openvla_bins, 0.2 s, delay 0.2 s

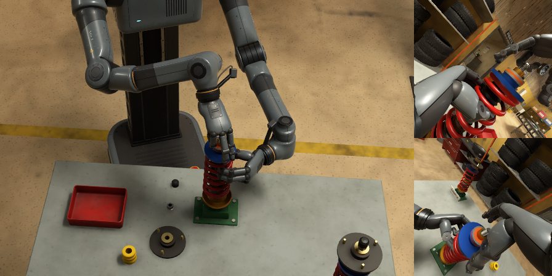R 37 11 1789, -3 65 76, 35 72 -60, 96, tips 17 -13 122, 29 106 123, 6 107 124, -13 41 67. L 38 79 1855, -100 -1 -2, -1 -70 72, 37, tips 20 -12 124, 25 -67 124, 6 -64 126, -14 -43 56. Base. Camera 1725, 3 -64 -77

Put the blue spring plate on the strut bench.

128 134 135 128 128 128 236 128 136 130 128 125 129 128 123 128 128 128 128 128 128 128 128 128 128 58 128 128 128 128 128 128 128 128 128 128 128 128 128 128 128
